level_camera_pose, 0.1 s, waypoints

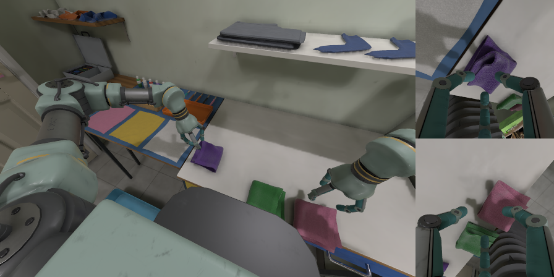R 383 460 163, 0 100 0, -38 0 -93, 72, tips 0 -44 146, 38 22 147, -38 22 147. L -49 486 409, 35 93 -13, 66 -14 74, 43, tips 0 30 147, 26 -15 147, -26 -15 147. Base. Head 22 48. Camera 1320, 0 75 67, 100 0 0
R596615291500600500462500407072t500500500i500500500m500500500 L488622352535593487566486574043t500500500i500500500m500500500 B500500500 E500500

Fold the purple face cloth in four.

R596615291500600501462501407072t500501500i501500500m499501499 L488619352524597491562492578044 E499500
